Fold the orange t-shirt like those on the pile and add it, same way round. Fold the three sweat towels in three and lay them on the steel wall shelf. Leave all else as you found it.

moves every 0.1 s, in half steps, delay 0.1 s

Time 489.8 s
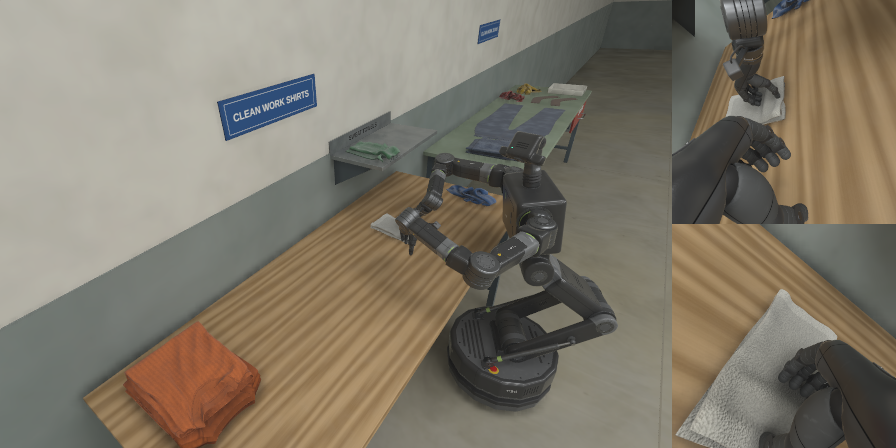C532 R573753640499600500427499569054t514511624i521580625m504580624r487578622l472589609e625691693 L562725566500600501473500404050t515486625i521421626m504420626r488420622l473418610e602694488

R501506504i500495500m500496500r500495500
Rt501505500m500495500r500495500
R501506504t501505500i500495500r500495500
Ri500495500m500496500r500495500
R500506503m500496500r500495500
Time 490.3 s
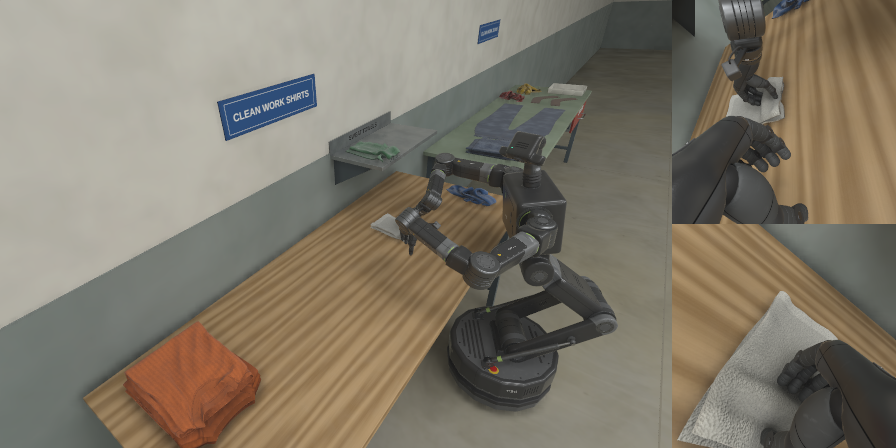C532 R572753641499600500427499569046t515514624i521576625m504576625r487572622l472590609e625691694 L562725566500600501473500404050t515486625i521421626m504420626r488420622l473418610e602694488

Rt500505500i500495500m500496500r500495500
R500506503i501495500m500496501r500495500
Ri501495500m500496501r500494500
R501506504t500505500i500495500m500496501r500494500
Ri500495500m500495500r500494500
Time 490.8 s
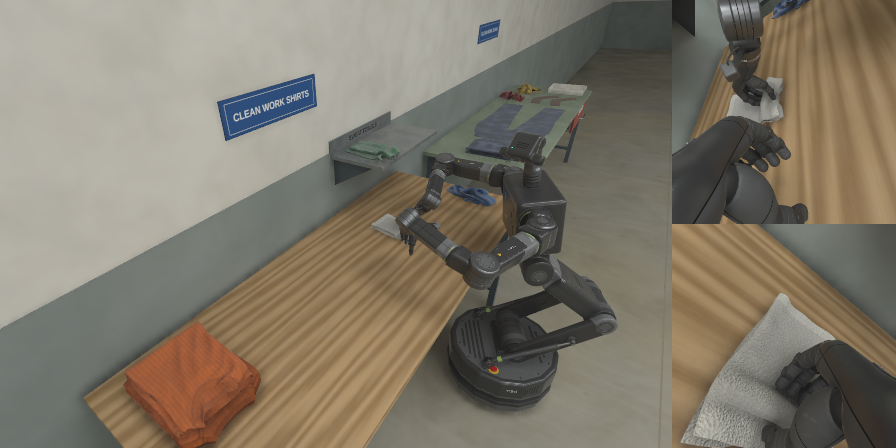C532 R571753641499600500427499569038t515517624i521571625m504570625r487566622l472590609e625691694 L562725566500600501473500404050t515486625i521421626m504420626r488420622l473418610e602694488

R503506503t500505500i500495500m500495500r500494499
R503506503t500505500i500494500m500495500r500493499
R501506504t500506500i500494500m500495500r500494499
R500508503i500494500m500495500r500495500
R500508503t501502499i500493499m500495500r500495500
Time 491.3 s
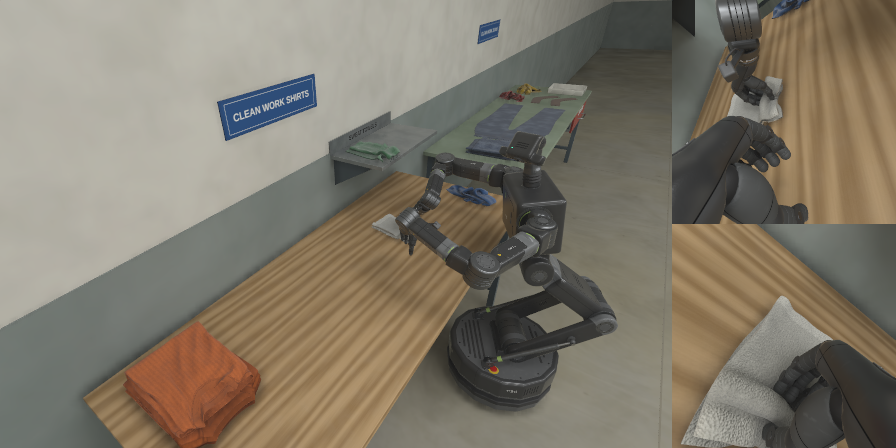C532 R571753642499600500427499569030t514519625i521565626m504563625r487558622l472590609e625691694 L562725566500600501473500404050t515486625i521421626m504420626r488420622l473418610e602694488

Ri500492499m500495500r500495500
R501508504i500493499m500495500r500494500
Rt501502500i500494500m500495500r500494499
R503506503i500494499m500495500r500494499
R503506503i500493499m500495500
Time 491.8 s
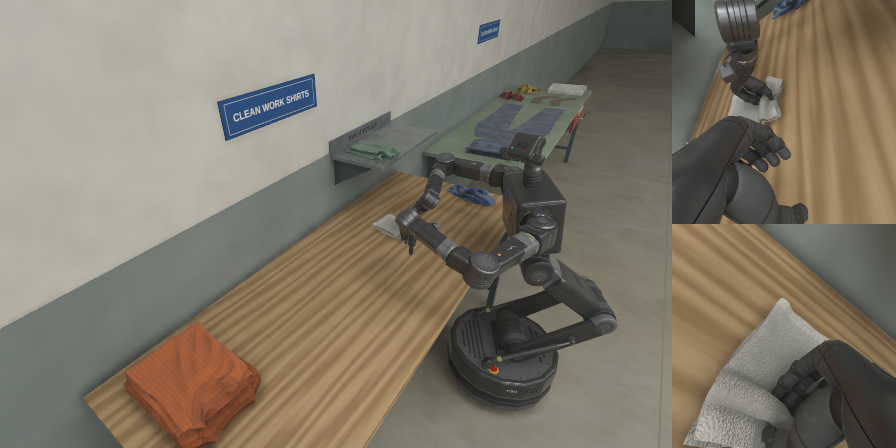C532 R570753642499600500427499569026t514517624i521558626m504557625r487551622l472590609e626691694 L562725566500600501473500404050t515486625i521421626m504420626r488420622l473418610e602694488

Ri500493499m500495500
Rm500495500
Ri500494499m500495500
Ri500494499
Rt501510499i500496499m501498499
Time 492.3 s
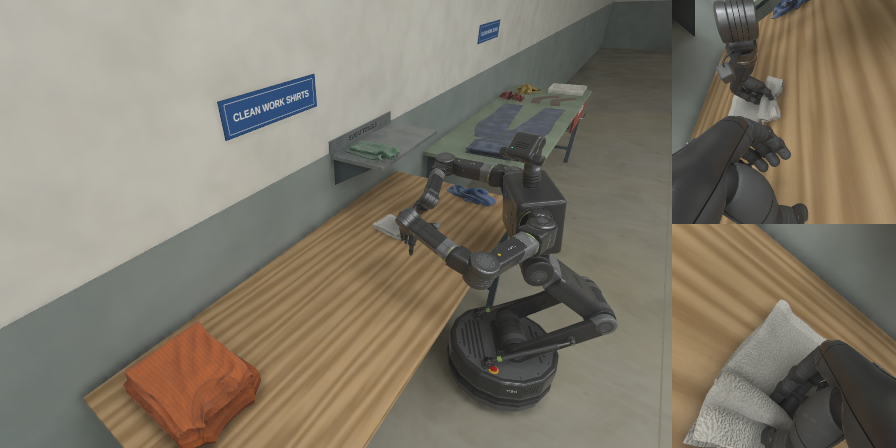C532 R570753643499600500427499569021t514515625i521552626m504551626r487547621l472590609e626691694 L562725566500600501473500404050t515486625i521421626m504420626r488420622l473418610e602694488

Rt501515498i499494498m501497498
Rt502518498i499494498m501496498
hold
Rt501515498
Rt501515498i500493498m500496499
hold
